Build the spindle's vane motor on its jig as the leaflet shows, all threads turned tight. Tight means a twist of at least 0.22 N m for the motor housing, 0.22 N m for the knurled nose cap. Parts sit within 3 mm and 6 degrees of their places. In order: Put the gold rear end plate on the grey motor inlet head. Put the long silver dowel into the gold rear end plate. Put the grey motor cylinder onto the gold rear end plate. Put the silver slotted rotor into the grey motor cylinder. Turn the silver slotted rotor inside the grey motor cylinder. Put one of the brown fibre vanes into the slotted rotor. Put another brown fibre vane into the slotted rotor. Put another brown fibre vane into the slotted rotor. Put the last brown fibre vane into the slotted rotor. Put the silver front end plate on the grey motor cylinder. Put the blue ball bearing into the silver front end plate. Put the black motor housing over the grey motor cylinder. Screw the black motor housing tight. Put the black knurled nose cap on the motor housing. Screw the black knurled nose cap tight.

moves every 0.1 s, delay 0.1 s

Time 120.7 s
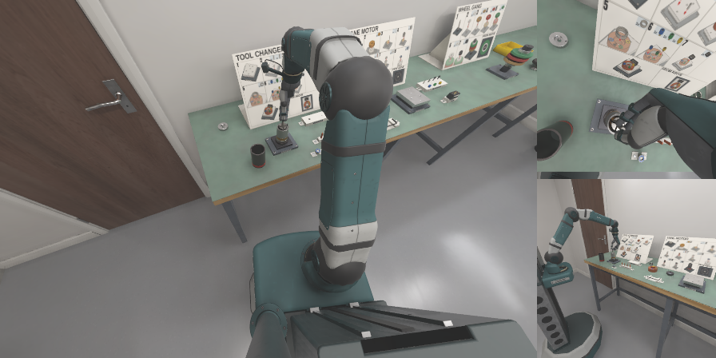C558 R515616395488580441516560578004t515535624i525554626m506554625e533540316

R503499498500536500500
R503499498500535500500
R502499498500528500500
R501500498499519500500
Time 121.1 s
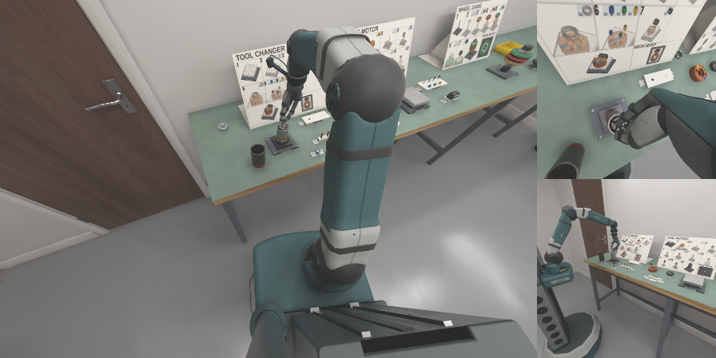C558 R515616395458580457556560557004t515535624i525554626m506554625e535537312

R501500499499510500500
hold
R500499500
hold
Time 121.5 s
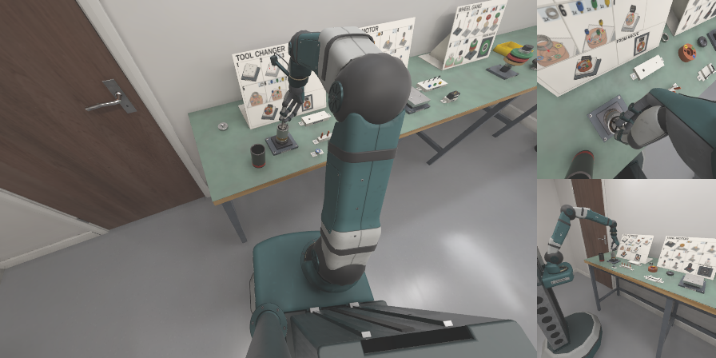C558 R516616395453580462563560549004t515535624i525554626m506554625e535537312

hold
hold
R500499500500495500500
R499499501500491500500
